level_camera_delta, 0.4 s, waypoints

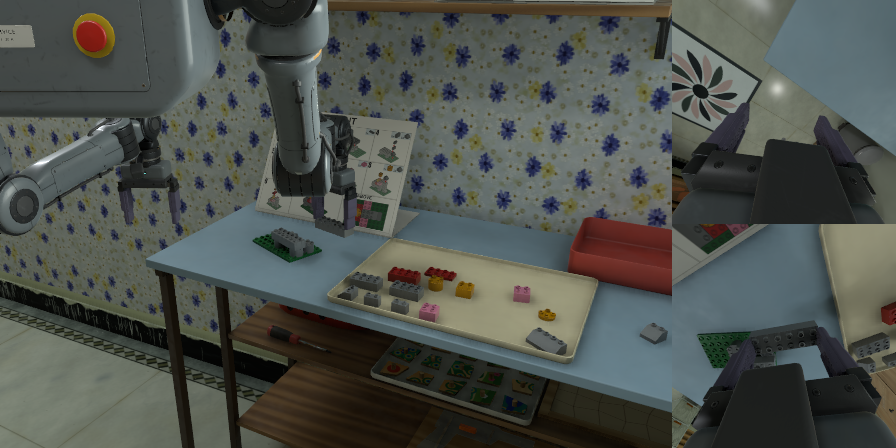R -12 538 1342, 0 100 0, 73 0 -68, 88. L -409 496 1260, 0 100 0, 100 0 -8, 94. Base. Camera 626, 0 38 92, 100 1 0

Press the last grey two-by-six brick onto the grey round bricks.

R428497519500514501490 L500500500 B500500500
